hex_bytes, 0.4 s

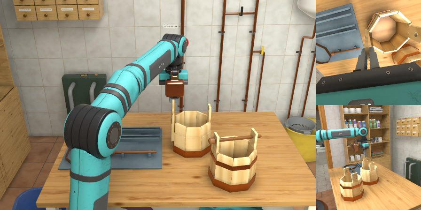R 51 598 1210, 0 100 -1, 100 0 1, 8. Camera 829, -1 46 89, 100 2 0

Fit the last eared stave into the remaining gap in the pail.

804838909800800800FFF
